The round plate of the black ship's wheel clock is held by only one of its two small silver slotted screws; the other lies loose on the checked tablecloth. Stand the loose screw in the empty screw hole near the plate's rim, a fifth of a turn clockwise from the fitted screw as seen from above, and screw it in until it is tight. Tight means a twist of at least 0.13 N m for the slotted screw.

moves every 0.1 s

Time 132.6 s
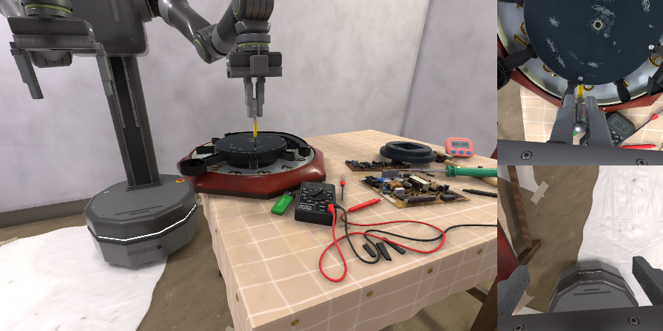C521 R414506368500600500405500468110e367476419 L503521383500600500593500536010e472474449

L498500501500453500500
L499500501500471500500
L499500501500490500500
hold
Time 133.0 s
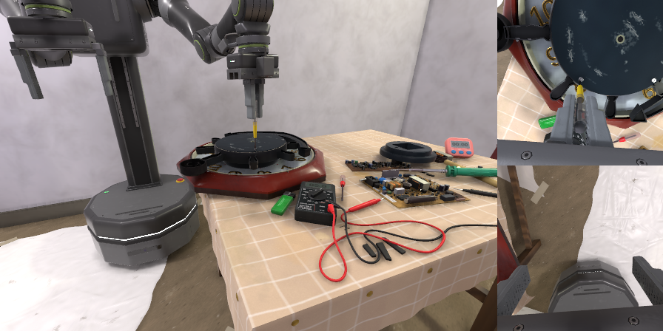C521 R414506368500600500405500468110e367476419 L503522383500600500574500567010e472474449

L499500502
hold
hold
hold
L499500503
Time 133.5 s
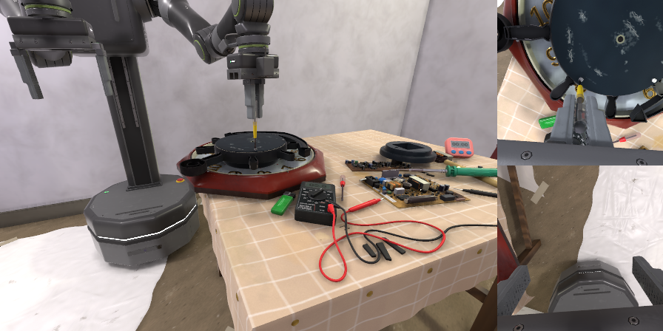C521 R414506368500600500405500468110e367476419 L503522383500600500575500566010e472474449

hold
L499500503
L500500503
hold
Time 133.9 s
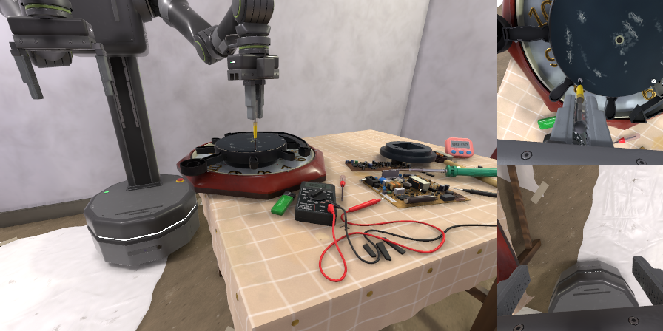C521 R414506368500600500405500468110e367476419 L503522383499600500575500566010e472475450

L499499501
L498500500
hold
hold
